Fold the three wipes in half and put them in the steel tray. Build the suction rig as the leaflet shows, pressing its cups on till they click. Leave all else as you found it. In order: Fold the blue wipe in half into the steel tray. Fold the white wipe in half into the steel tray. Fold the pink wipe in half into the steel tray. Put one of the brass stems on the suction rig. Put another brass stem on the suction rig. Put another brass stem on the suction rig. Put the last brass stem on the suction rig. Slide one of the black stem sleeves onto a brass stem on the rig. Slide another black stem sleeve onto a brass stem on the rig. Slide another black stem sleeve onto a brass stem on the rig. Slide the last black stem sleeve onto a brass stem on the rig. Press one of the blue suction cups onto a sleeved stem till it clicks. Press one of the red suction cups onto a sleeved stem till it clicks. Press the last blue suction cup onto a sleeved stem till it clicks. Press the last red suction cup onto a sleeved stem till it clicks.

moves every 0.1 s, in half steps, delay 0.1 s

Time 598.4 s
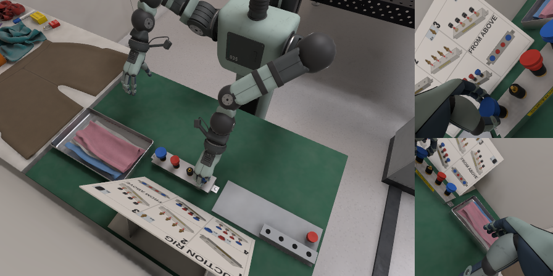C558 R439654405500600500450500414081t512489603i518588605m504590605r489590602e432600488 L495680330502600497549501587030t513483604i520441605m505441605r491464547e561594370

L504520501
hold
L504518501t503468489i498515495m500515494
hold
Lt503469490i498514496m500515495
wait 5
L504516501
L504512501
L504508501
L504506501
L504502501t503470490
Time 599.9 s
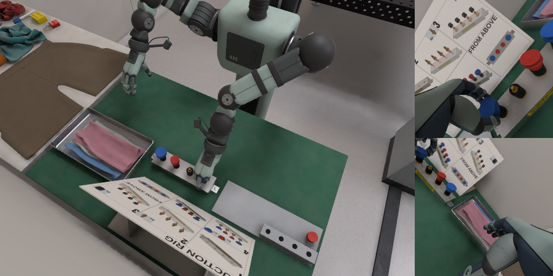C558 R438654404500600500450500414081t512489603i518588605m504590605r489590602e432600488 L495680330502600498549501587030t513483604i520441605m505441605r491464547e561594371

L504500501m500514495
L504498501t502471491
L504496501
hold
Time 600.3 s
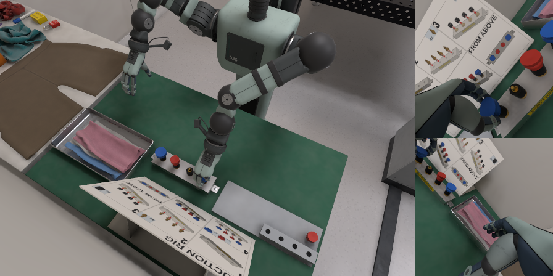C558 R438654404500600500450500414081t512489603i518588605m504590605r489590602e432600488 L495680330503600498549500587030t513483604i520441605m505441605r491464547e562594371

L502496501
L502496501
Lt503472492i498513497
hold
